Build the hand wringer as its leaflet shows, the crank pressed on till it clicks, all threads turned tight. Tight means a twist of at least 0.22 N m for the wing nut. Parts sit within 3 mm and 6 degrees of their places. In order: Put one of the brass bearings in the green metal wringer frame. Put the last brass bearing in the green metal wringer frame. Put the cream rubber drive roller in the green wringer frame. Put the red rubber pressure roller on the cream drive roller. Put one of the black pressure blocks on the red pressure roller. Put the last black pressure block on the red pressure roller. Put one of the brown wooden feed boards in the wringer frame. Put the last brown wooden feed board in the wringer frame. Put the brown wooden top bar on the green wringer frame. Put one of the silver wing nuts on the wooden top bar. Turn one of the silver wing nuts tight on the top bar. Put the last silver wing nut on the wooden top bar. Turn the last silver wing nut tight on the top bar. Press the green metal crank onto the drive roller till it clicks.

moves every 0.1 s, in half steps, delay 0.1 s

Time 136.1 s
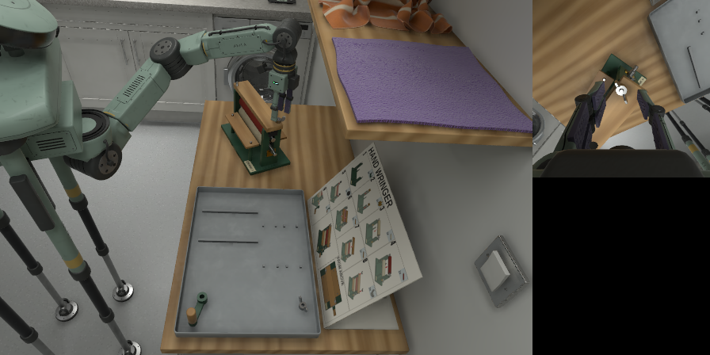C545 R522666485500600500463500407050e438634500

R500522500
hold
hold
R500500500500500500460
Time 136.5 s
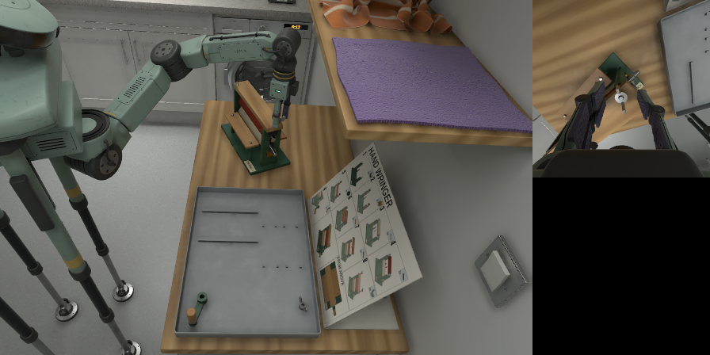C545 R522670485500600500467500406050e438635501

R500500500500500500460
R500500500500500500460
R500500500500500500460
R500502500500500500464
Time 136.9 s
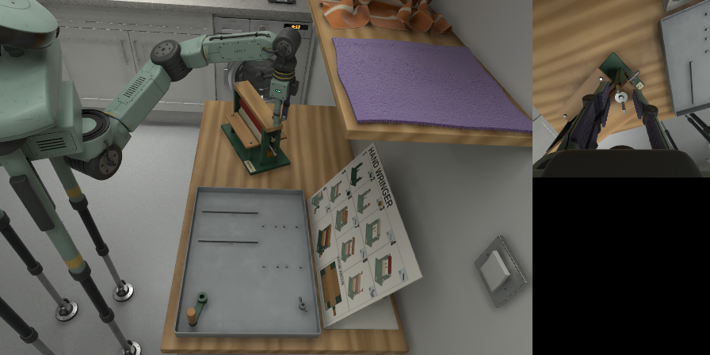C545 R522669485500600500467500405032e438635501

hold
hold
R500500500
hold
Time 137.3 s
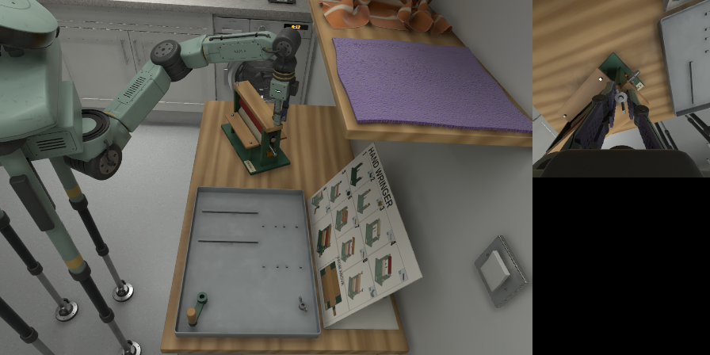C545 R522670485500600500467500405017e438635501

hold
R500500500500506500500
R500500500500530500500
R499500501500558500500e500508503
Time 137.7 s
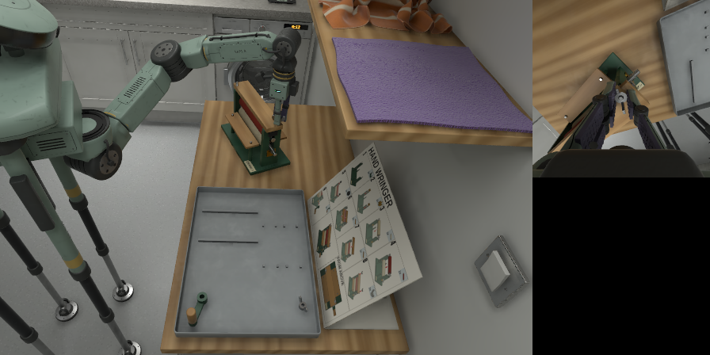C545 R522670485500600500458500409016e438636501

R499500501500586500500
R500500500500604500500e504516504
R500500500500598500500
R500500500500580500500
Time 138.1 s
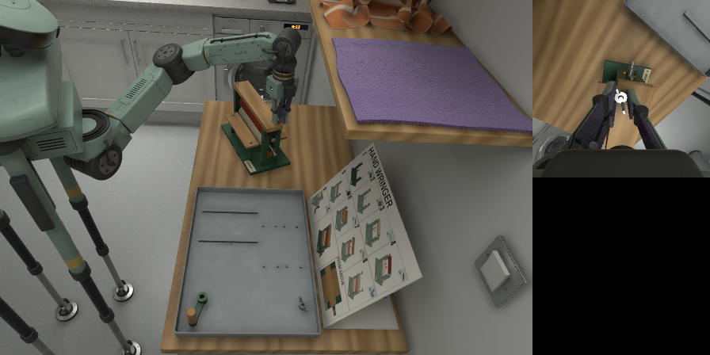C545 R522670485500600500410500457016e439639502

R500500500500560500500e503506500
R500500500499548499500
R500500500499542499500
R500500500500542500500
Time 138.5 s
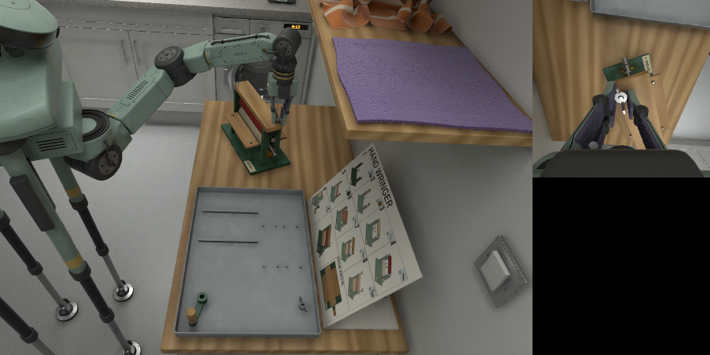C545 R522670485500600500400500495016e440641502

R500500500500542500500e497496500
R500500500501540499500e490478498
R500500500501530499500
R500500500500520500500
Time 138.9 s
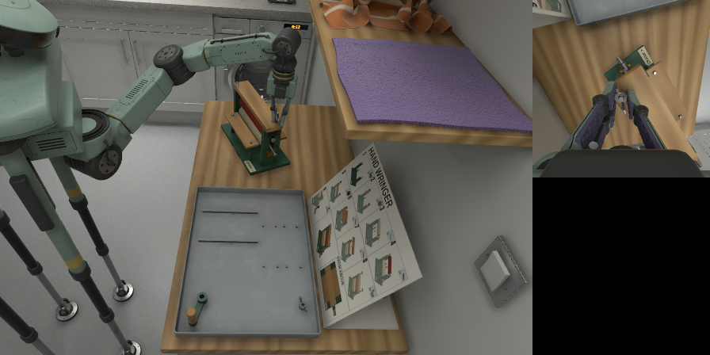C545 R522670485500600500403500522016e439639502

R500500500500516500500
R500500500500500500500
hold
hold
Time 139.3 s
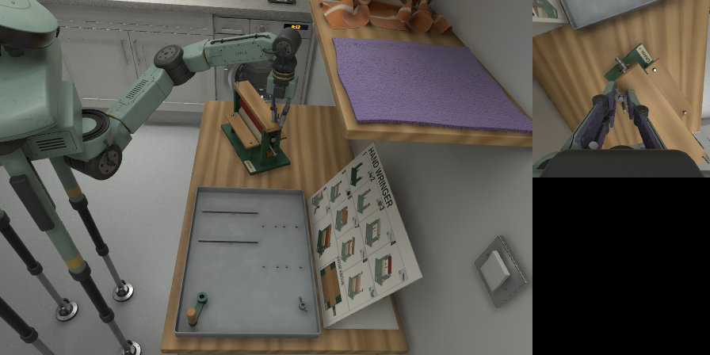C545 R522670485500600500403499525016e439639502

hold
hold
R500500500500498500534
hold
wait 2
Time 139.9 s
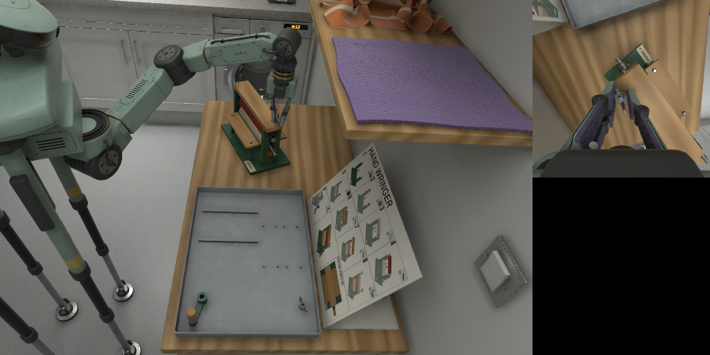C545 R522670485499600500403499525020e439639502

hold
hold
hold
hold
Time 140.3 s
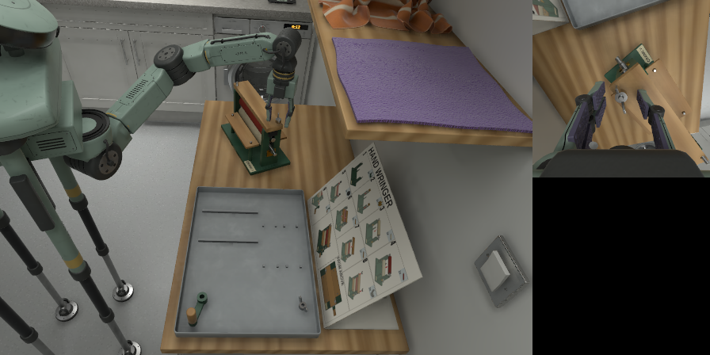C545 R522670485500600500403499524050e439639502

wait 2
R500486500
R500470497500500500476
R501456486
R504452472500498500500e510470478
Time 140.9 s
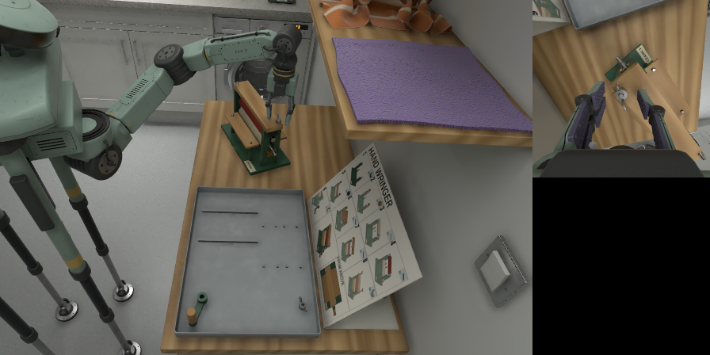C545 R522666485499600500403499524050e440638501

R509470447500496500500e517476477
R510494421500494500500e524490479
R514520399500492500500e530502479
R517536383500490500500e535504474
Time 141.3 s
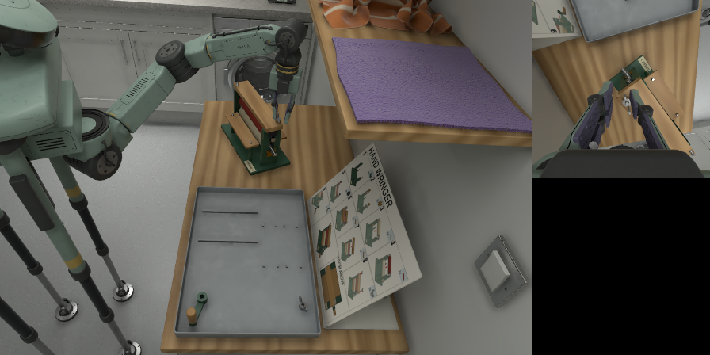C545 R524661471500600500402500521026e446634495

R518544376500490500500e543510470
R517546375500490500500e546512464
R517544381499490499500e548510460
R518546376497490500500e551512452
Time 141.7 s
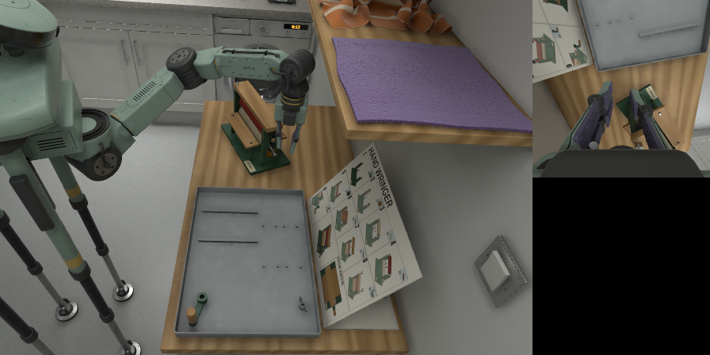C545 R528669447500600501401499514026e453635489

R518544379497490500500e551512446
R517544381499490499500e552514441
R517544381499490499500e550514436
R516546376499490499500e552516426
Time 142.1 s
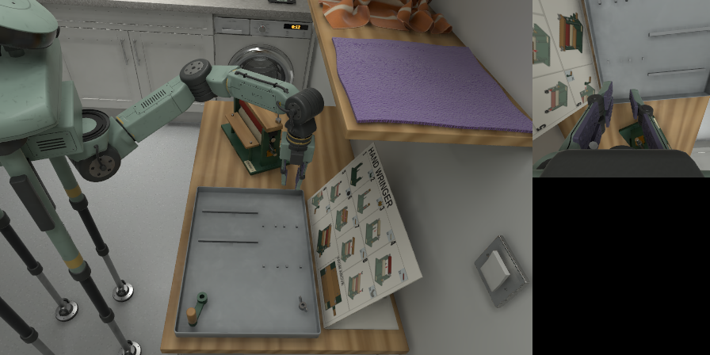C545 R531679421500600500400500506026e464638477

R517546378500490500500e548518419
R518546376499490499500e546520413
R518544379499490499500e540520410
R517544378499490499500e537524403
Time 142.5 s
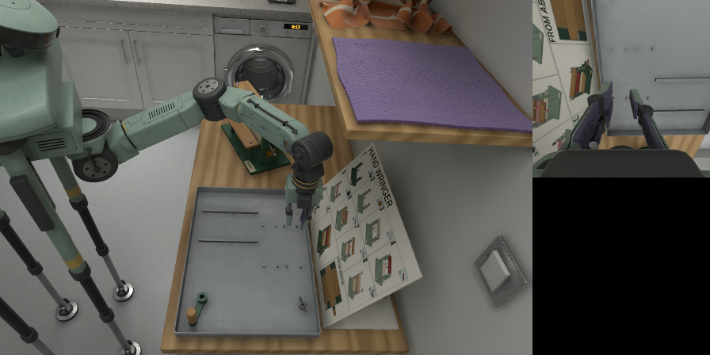C545 R535689393499600501400499499026e475641459

R517544378499490499500e528526400
R517544383499492499500e522526395
R516544395499492499500e514528402
R514542410500492497500e508528413
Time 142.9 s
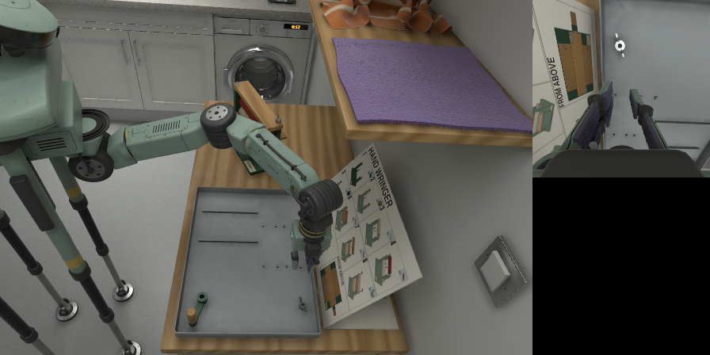C545 R539700364499600500400499491026e483649430

R510534440e504522438
R508524466499498499500
R505512488
hold
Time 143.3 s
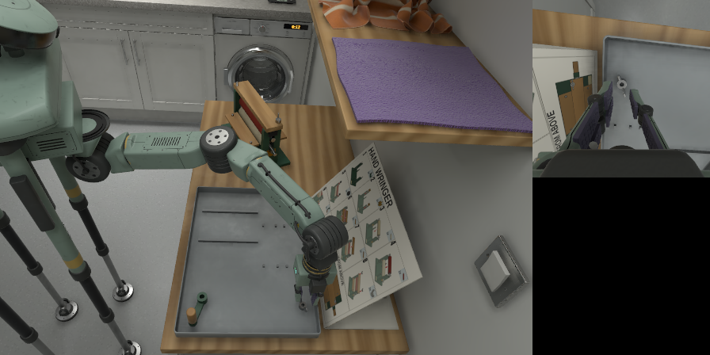C545 R541707352499600500401499487026e483652420

hold
hold
hold
R500506500500498500500
